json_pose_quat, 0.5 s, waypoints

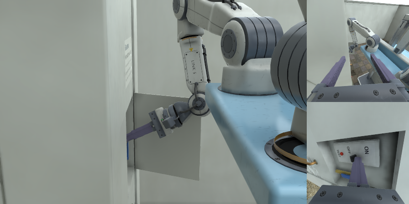R 577 -421 1062, 90 -6 -44, 41 -25 88, 0. L 553 53 1497, -39 -82 -43, -92 37 14, 80. Camera 468 572 1419, 3 -97 -24, -100 -3 -1
{"right": {"position": [0.577, -0.421, 1.062], "rotation": [0.343, 0.679, 0.508, 0.403], "gripper": 0.000}, "left": {"position": [0.553, 0.053, 1.497], "rotation": [0.474, 0.503, -0.678, 0.250], "gripper": 0.080}}

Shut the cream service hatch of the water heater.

{"right": {"position": [0.546, -0.421, 1.074], "rotation": [0.285, 0.720, 0.494, 0.396]}}
